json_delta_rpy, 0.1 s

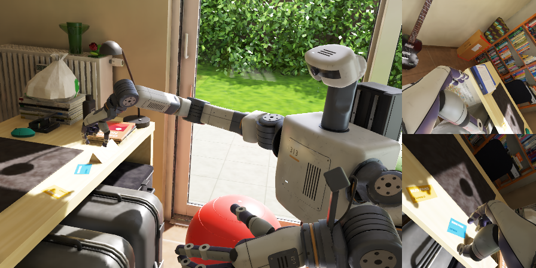R 569 -555 137, -6 -17 -98, 85 -52 4, 29, tips 15 16 125, 15 77 125, 6 44 74, -10 40 66, -21 39 60. L 578 261 307, 25 -95 -18, -92 -29 25, 96, tips 15 12 123, 21 -106 124, 4 -106 125, -13 -107 122, -28 -104 102. Base. Camera 836 668 643, -46 -82 -35, -88 47 7

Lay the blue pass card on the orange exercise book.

{"right": {"position": {"x": 4.9, "y": -11.5, "z": -11.4}, "rotation": {"roll": -2.6, "pitch": 1.9, "yaw": 1.4}}}
